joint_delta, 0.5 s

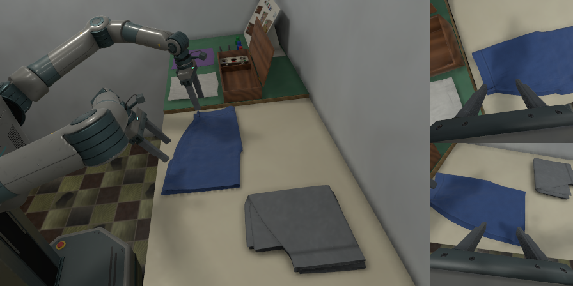R joints 109 10 -105 117 71 -85 117, 582 20 121, 55 -7 -83, -14 -99 -1, 86. L joints 109 38 -112 80 -77 73 20, 744 287 123, 17 -7 -98, -31 -95 1, 82. Torso joints 570. Base. Camera 663 -821 810, 9 76 -64, 98 -19 -10

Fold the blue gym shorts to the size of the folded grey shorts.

R504498545399606518384480 L512435490408536548559485 B500500500
